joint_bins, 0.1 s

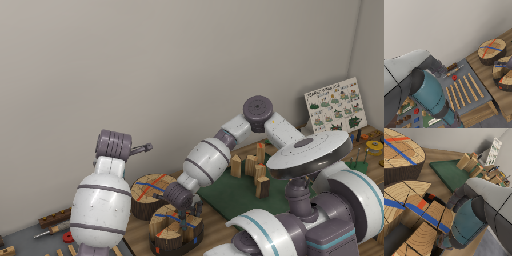R joints 133 -1 -115 107 90 -98 162, 560 130 110, -1 -2 -100, 52 -86 1, 68, tips 21 13 153, 30 101 154, 6 101 155. L joints 107 94 -31 122 100 -100 31, 433 477 515, 0 0 -100, -100 0 0, 119, tips 21 14 152, 30 -130 154, 6 -130 154. Torso joints 460. Base. Camera -606 812 1368, 73 -44 -52, -52 -85 -1

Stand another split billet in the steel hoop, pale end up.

128 128 128 128 128 128 128 147 128 128 128 128 128 128 128 128 128 128 128 128 128 128 128 128 255 128 128 128 128 128 128 128 128 128 128 128 128 128
